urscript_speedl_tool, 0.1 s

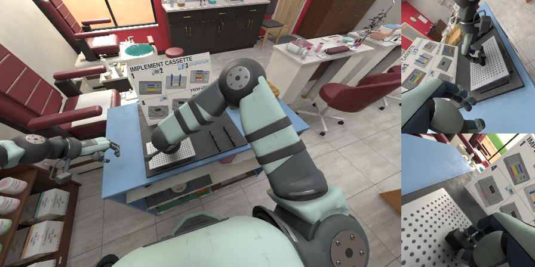R -142 534 312, 0 100 0, -34 0 94, 10, tips 11 27 104, 19 50 105, 1 50 104, -8 37 47. L -328 452 222, 0 100 0, -64 0 -77, 22, tips 12 -22 105, 20 -57 105, 6 -57 106, -8 -34 55. Base. Camera 593, 0 81 59, 100 0 0

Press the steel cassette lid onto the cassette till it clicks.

speedl(in_tool([0.000, -0.003, -0.002, 0.00, 0.00, 0.00]), a=5) # right
rq_move(255) # right
set_thumb([0.000, 0.000, 0.000]) # right
set_index([0.000, 0.000, 0.000]) # right
set_middle([0.000, 0.000, 0.000]) # right
set_ring([0.000, 0.000, 0.000]) # right
speedl(in_tool([0.003, 0.001, -0.002, 0.00, 0.00, 0.00]), a=5) # left
rq_move(184) # left
set_thumb([0.000, 0.000, 0.000]) # left
set_index([0.000, 0.000, 0.000]) # left
set_middle([0.000, 0.000, 0.000]) # left
set_ring([0.000, 0.000, 0.000]) # left
set_base([0.000, 0.000, 0.00])
